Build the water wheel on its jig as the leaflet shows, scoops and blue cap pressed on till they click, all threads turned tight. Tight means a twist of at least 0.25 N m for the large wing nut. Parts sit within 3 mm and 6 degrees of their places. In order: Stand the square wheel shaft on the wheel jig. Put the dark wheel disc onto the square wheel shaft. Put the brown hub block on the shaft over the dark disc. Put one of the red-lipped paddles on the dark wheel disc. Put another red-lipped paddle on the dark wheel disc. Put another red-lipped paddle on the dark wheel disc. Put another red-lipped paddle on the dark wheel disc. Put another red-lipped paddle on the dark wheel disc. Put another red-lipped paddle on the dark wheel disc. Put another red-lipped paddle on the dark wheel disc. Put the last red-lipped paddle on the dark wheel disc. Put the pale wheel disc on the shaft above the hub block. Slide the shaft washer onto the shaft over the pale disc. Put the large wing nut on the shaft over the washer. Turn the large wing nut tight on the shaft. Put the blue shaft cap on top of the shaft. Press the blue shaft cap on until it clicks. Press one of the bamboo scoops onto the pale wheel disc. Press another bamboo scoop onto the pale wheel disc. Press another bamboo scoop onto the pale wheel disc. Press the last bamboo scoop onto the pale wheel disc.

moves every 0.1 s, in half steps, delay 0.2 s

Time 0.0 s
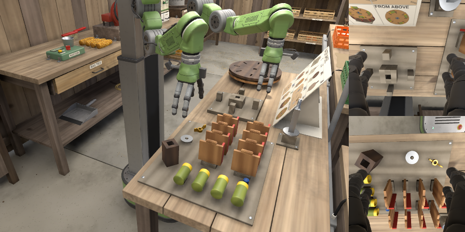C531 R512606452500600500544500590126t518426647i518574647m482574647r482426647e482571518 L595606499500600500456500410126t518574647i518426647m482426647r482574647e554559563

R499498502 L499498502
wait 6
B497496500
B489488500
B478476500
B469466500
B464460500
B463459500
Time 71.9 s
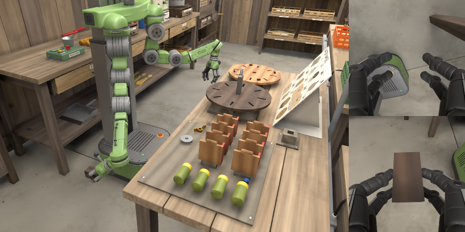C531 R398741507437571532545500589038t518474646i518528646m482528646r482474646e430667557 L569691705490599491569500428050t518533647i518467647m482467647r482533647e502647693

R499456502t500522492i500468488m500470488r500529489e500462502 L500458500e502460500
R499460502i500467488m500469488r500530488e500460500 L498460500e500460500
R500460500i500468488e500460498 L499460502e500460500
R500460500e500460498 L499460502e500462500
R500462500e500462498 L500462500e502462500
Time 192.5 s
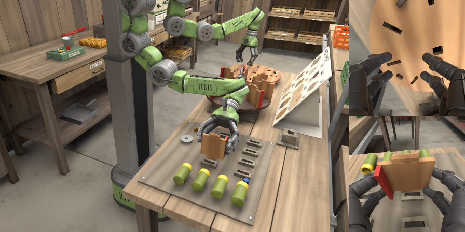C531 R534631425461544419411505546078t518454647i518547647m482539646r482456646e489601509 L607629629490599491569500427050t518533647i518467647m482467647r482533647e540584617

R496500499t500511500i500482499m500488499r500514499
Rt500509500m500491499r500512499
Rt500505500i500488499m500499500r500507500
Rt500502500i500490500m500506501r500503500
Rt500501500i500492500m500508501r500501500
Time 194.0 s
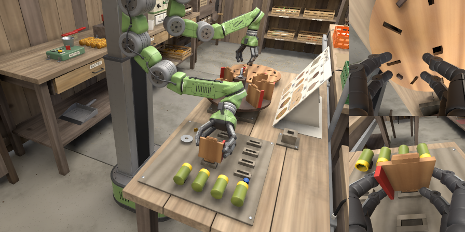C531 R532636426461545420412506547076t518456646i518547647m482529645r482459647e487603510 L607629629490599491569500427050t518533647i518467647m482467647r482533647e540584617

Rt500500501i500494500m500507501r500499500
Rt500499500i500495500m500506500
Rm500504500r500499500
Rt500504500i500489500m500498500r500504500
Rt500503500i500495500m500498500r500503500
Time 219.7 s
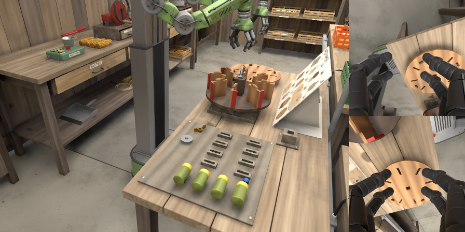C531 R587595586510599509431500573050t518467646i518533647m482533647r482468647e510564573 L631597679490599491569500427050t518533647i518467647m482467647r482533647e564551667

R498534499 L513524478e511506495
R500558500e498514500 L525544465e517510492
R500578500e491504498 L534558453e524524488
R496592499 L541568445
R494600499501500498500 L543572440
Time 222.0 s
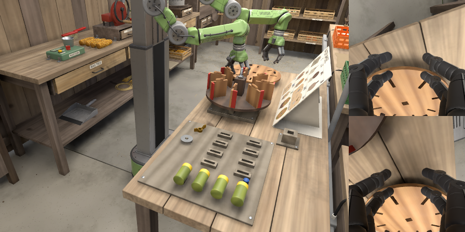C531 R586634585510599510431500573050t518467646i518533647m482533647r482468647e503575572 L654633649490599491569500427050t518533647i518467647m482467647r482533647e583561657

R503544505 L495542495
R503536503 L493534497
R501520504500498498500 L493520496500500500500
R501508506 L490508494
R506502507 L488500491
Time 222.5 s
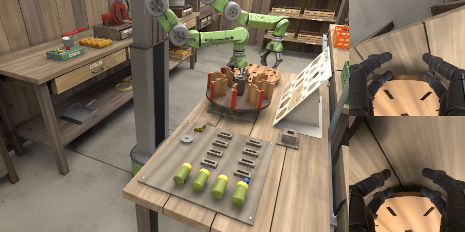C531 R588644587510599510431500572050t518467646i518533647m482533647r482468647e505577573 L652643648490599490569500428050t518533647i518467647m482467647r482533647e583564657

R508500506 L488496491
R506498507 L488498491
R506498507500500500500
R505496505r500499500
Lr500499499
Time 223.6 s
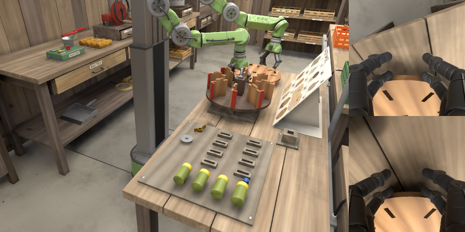C531 R589643588509599509431500572050t518467646i518533647m482533647r482467647e506576573 L651642647491599491569500428050t518533647i518467647m482467647r482534646e580565657

R505428497 L490436484
R505414488m500500499 L490422476
R505408476 L490416465
R504408466 L489418453r500498500
R504414454 L488422441
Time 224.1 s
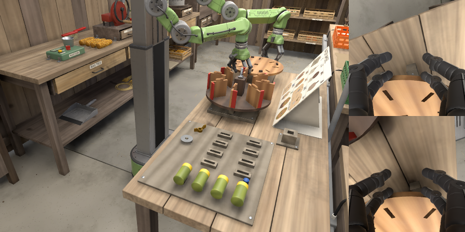C531 R589630587510599509431500572050t518467646i518533647m482533647r482467647e506574573 L651628645492599491569499428050t518533647i518467647m482467647r482534646e579562656

R499422445r500500499 L486428431
R495434435 L482438422
R491442428m500499500 L478446415
R488450425m500499501 L473456412
R484458422r500500501 L470464408
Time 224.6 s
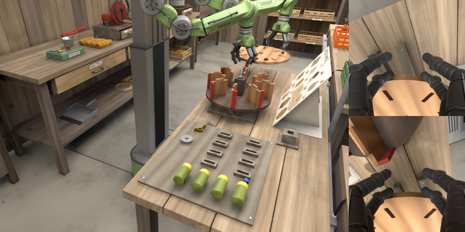C531 R588610572510599509431500572050t518467646i518533647m482533646r482467646e507568570 L650609631491599491569500428050t518533647i518467647m482467647r482534646e580556650

R479466419 L467472405m500501499
R477470419 L463476404r500497500
R472476418 L459480405
R469482419 L455484406m500501500
R463486422 L450488409
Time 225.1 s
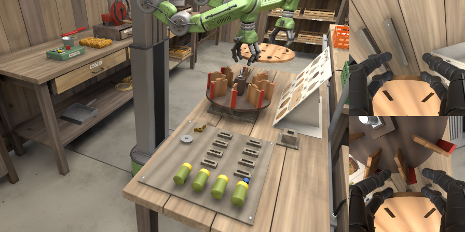C531 R583600550510599509431500572050t518467646i518533647m482533647r482467647e507563565 L645600609491599491569500428050t518533647i518467647m482467646r482534646e579552641

R460488425 L446490410
R456490426 L442494411
R454492429 L439496416m500502500
R449496432 L436498419
R446496435 L434498419
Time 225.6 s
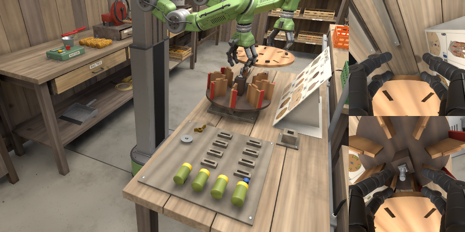C531 R573598527510599509430500572050t518467646i518533647m482533647r482467647e504559561 L634597586491599491570500428050t518533647i518467647m482466646r482533647e575553632

R442498438 L428500422
R439498440m500499499 L425498427m500502500
R437500449 L423500436
R440500457e486488493 L425500444
R452500470 L437500457
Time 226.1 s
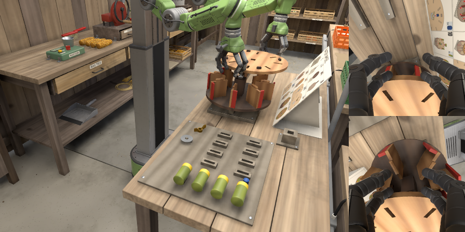C531 R555598506510599509431500572050t518467646i518533647m482533647r482467647e499556556 L617598565491599491570500428050t518533647i518467647m482467647r482533647e568555623

R467498483m500498500 L452500470
R485498497 L470500485r500497500
hold
hold
hold
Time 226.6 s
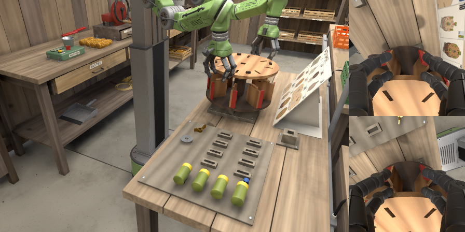C531 R545599498510599509431500572050t518467646i518533647m482533646r482467647e497555556 L606599557491599491570500428050t518533647i518467647m482467647r482533647e564556621

Lm500502500
hold
R504504509 L489502496
R502516510m500498501 L489514496
R502528510501500498500r500501500 L491526496498500500500r500496499
R504534509 L491532496
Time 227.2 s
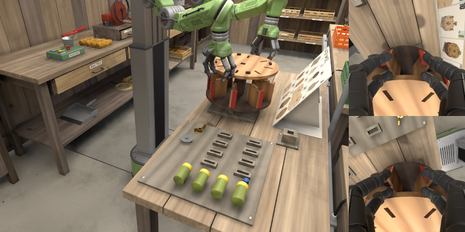C531 R545599498509599509430500572050t518467646i518533647m482533646r482467647e497555556 L606599557491599491570500428050t518533647i518467647m482467647r482533647e564556621

R504534509501500496500 L489532496
R504526509 L489526496498502500500m500503500
R504518509m500499499 L491518496
R504512509 L491512496
R505510511 L491510496
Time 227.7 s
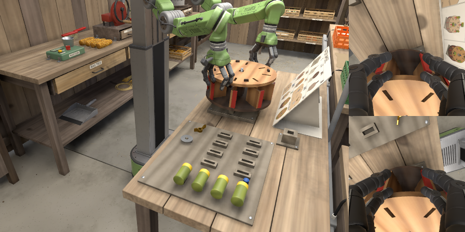C531 R544608498510599509430501572050t518467646i518533647m482533647r482467647e497560557 L606608557492599491570499428050t518533647i518467647m482466647r482533647e562560622

R507512511r500501499 L491510498r500497499
R506514509 L491512498m500503499
R504514509 L491514496
R504510507r500501500 L490510494r500497500
L490502494
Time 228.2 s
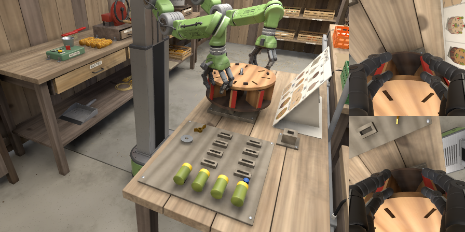C531 R544612498511599509430501572050t518467646i518533647m482533646r482467646e496562557 L606611558492599491569499428050t518533647i518467647m482467647r482533646e562561622

Lm500503500
hold
hold
R496500501r500501501 L499500504
R488500493i500499500m500499500 L507500513
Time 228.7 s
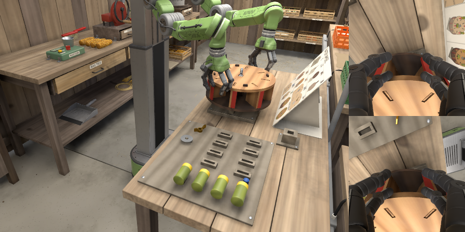C531 R544613498511599509430501572050t518467646i518533647m482533646r482467646e496562557 L606613557492599490569499428050t518533647i518467647m482467646r482533646e562562622

R482502486500506500500t500504499i500494499m500494499r500506499 L518500524
R479502482498512500500t500508499i500488498m500490499r500511498 L527496537m500499500r500500501
R478506478499518502500t500500501i500501500m500501500r500499500 L531494561r500502500
R475512473497526503500t500497501m500504501 L534494582m500498500r500502500
R472516470497532503500 L531490595
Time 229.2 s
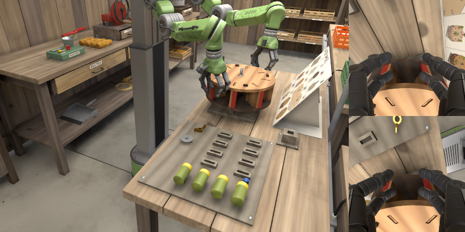C531 R541614494511599509435501576037t518472646i518526646m482526646r482474646e496563556 L610613563491599490569499428050t518533647i518467647m482469646r482531647e563562625

R469520466497534505500 L524490603
R471520464497534505500 L521488606
R471522464497534505500 L519488608
R471522464499534504500 L517490607
R471522464499534504500 L515490607
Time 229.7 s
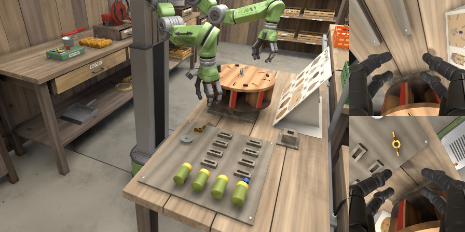C531 R534620485510599504460500592048t518468647i518532646m482531647r482468647e496565553 L618610590491599489569498428050t518533647i518467647m482467646r482533647e561565638

R471522464497534505500 L513488608
R471522466497534505500 L513488608
R469522464499536504500 L516488609502500501500
R469522464499534504500 L515488607
R471522464499534504500 L513490608
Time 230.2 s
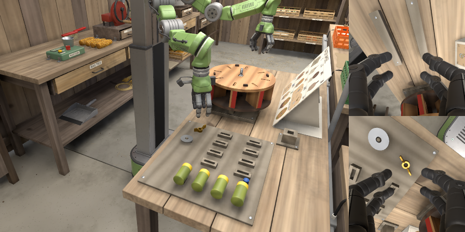C531 R525627473506600501495500600048t518468647i518532646m482531647r482468647e496568546 L622607621491599489569498428050t518533647i518467647m482467646r482533647e556563651

R471522464499534504500 L514490610
R471520464499534504500 L516488609
R471520466499534504500 L515488607
R472520468499532504500 L515488607
R475518471500528502500 L515488607
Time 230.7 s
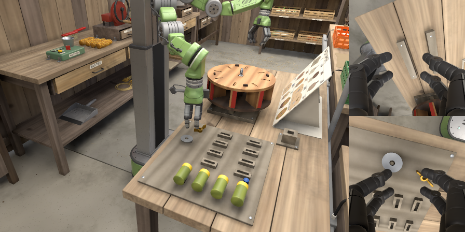C531 R517634463502600500527500596048t518468647i518532646m482531647r482468647e496568538 L626604650491599490569499428050t518533647i518467647m482467646r482533647e557558659

R478512478500522502500 L514490602
R487508487500514502500 L513490589
R492504494499508502500 L510492570
L507494548
L502498524
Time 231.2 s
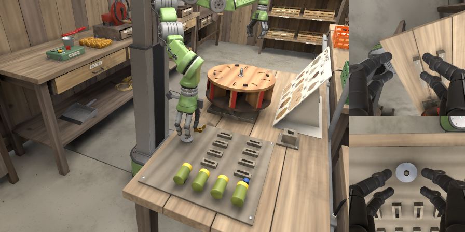C531 R513637457500600500544500590048t518468647i518532646m482531647r482468647e496567532 L630602674491599490569499428050t518533647i518467647m482467646r482533647e561554665

Le502486501
L499498502
hold
hold
hold
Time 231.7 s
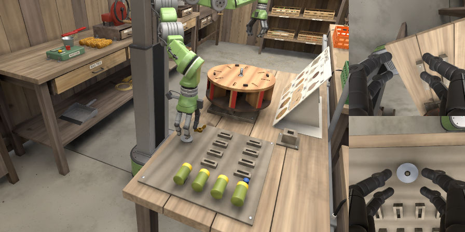C531 R512637457500600500544500590048t518468647i518532646m482531647r482468647e496567532 L630601678491599490569499428050t518533647i518467647m482467646r482533647e562552667

R501498504
L499500502
hold
R499498502
hold
hold
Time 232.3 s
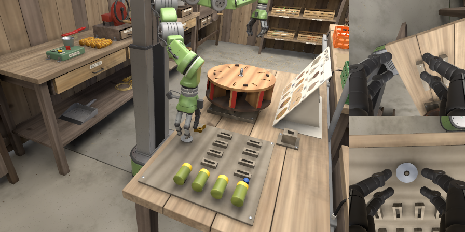C531 R513637458500600500544500590048t518468647i518532646m482531647r482468647e496567533 L630601678491599490569500428050t518533647i518467647m482467646r482533647e562552667

R498514500
R496530501
R496536501500500498500
R498532500
R499526502
R499520502500500500500
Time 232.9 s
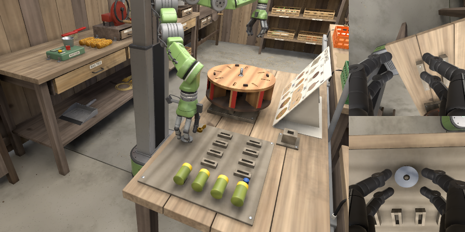C531 R512642458500600500544500590048t518468647i518532646m482531647r482468647e496568532 L630601678491599490569500428050t518533647i518467647m482467646r482533647e562552667

R498510500
hold
hold
Rt500503500i500497500m500497500r500503500
Rt500509500i500492500m500492500r500508500
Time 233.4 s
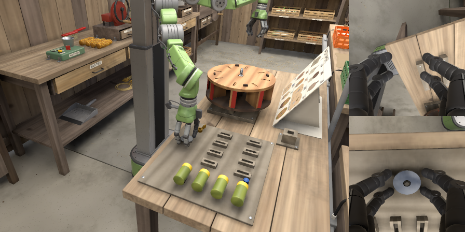C531 R512647458500600500544500590048t518468647i518532646m482531647r482468647e496569531 L630601678491599490569500428050t518533647i518467647m482467646r482533647e562552667

Rt500502500i500498500m500498500r500502500
Rt500506498i500491498m500491498r500509498
Rt500504500i500496500m500496500r500504500
Ri500496500m500496500r500504500
Rt501500500i500499500
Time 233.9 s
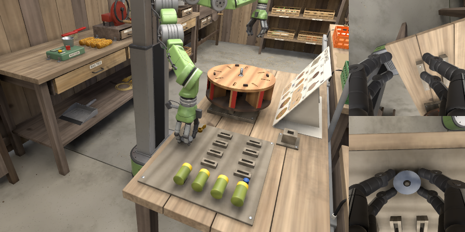C531 R512647458500600500544500590032t518476646i518524646m482524646r482476646e496569532 L630601678491599490569500428050t518533647i518467647m482467646r482533647e562552667

Rt500505498i500490497m500490497r500510497
Rt500510496i500483494m500483494r500517494
Rt500512496i500482494m500481493r500519493
Rm500483494
hold
hold
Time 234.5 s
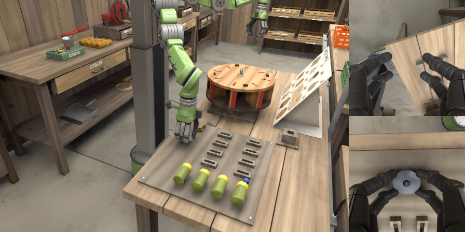C531 R512647458500600500544500590029t519477646i518522645m482522646r482477646e496569532 L630601678491599490569500428050t518533647i518467647m482467646r482533647e562552667

R500486502
R501474504500502500500
R506460507500508500500
R511446514500514500500
R527432527500522500500
R541422542502528500500
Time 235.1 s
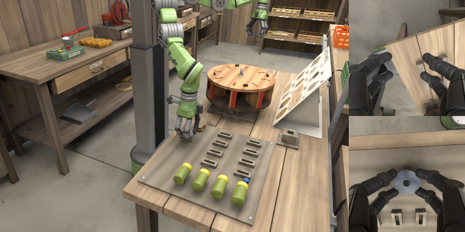C531 R513641458500600500548500588029t519477646i518522645m482522646r482477646e496569533 L630601678491599491569500428050t518533647i518467647m482467646r482533647e562552667

R553422551502530500500
R561426558500532500500
R564432561502532500500
R565438565502532500500
R567444566502532500500
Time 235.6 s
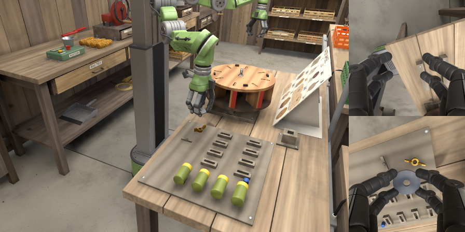C531 R526621471500600499569501572029t519478646i518522645m482522646r482477646e498568542 L630601678491599491569500428050t518533647i518467647m482467646r482533647e562552667

R570448570502532500500
R572454569502532500500
R574458571502532500500
R575462573502532500500
R575468575502532500500
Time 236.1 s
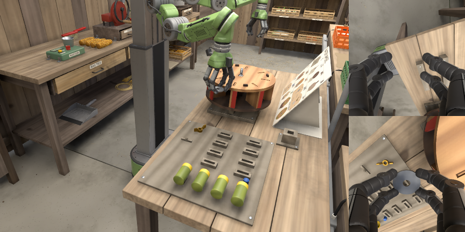C531 R547606491500600499589501545029t519478646i518522645m482522646r482477646e503565551 L630601678491599491569500428050t518533647i518467647m482467646r482533647e562552667

R578474576502532500500
R577478574502530500500
R572484571501528498500
R565492567501526498500
R549496552502522500500
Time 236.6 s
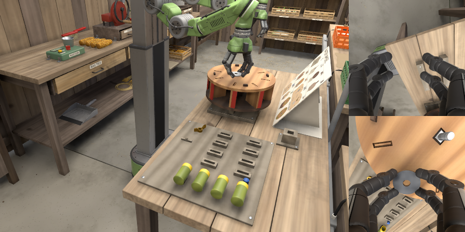C531 R566599509499600499598501521029t519478646i518522645m482522646r482477646e508563554 L631601678491599490569500428050t518533647i518467647m482467646r482533647e562552667

R531498534502514500500
R514500517
R503498503500502498500
hold
R496500499
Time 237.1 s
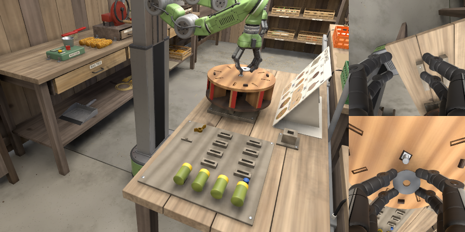C531 R576599519500600499600500507029t519478646i518522645m482522646r482477646e514564555 L631601679491599490569500428050t518533647i518467647m482467646r482533647e562552667

hold
R497498503
R496498511502500500500
R497500521
R496500528t499511496i501484495m501483494r501518494
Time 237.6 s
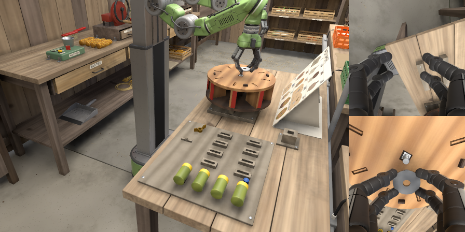C531 R576599519500600499600500506029t519478646i518522645m482522646r482477646e514564556 L631601678491599490569500428050t518533647i518467647m482467646r482533647e562552667

R495500532502500500500i501484495m501483494r501518494
R495500530i501484495m501483494r501518494e489492513 Le502502500
R495502524i501483494m501483494r501518493e490492511
R497506515i501483494m501483494r501518493e497500505
R497510505i501483495m501483494r501518494e500504502
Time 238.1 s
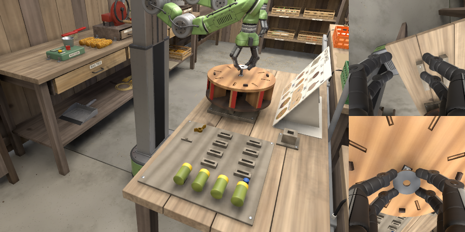C531 R575599527500600501600500506029t518478646i518522645m482522646r482478646e511564559 L631601679491599490569500428050t518533647i518467647m482467646r482533647e562552667

R498510499i501483494m501483494r501518494e500504500
R498510499i501483494m501483494r501518494e500502500
Ri501483494m501483494r501518494
Ri501483494m501483494r501518494
R498498500i501483494m501483494r501518494
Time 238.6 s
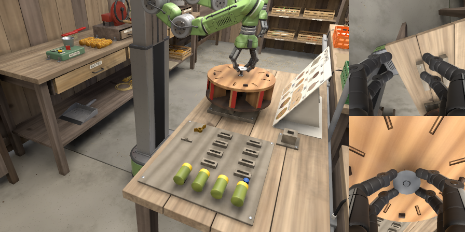C531 R575602528500600501600500506029t518478646i518522646m482522646r482478646e510564560 L631601678491599490569500428050t518533647i518467647m482467646r482533647e562553667

Ri501483494m501483494r501518494
Ri501483494m501483494r501518494
Ri501483494m501483494r501518494
Ri501483494m501483494r501518494
R496498499i501483494m501483494r501518494
Ri501483494m501483494r501518494
Ri501483494m501483494r501518494
Ri501483494m501483494r501518494
Ri501483494m501483494r501518494
R498506499i501483494m501483494r501518494
R498516499i501483494m501483494r501518494
R498522500i501483494m501483494r501518494e496506501 Le502502500
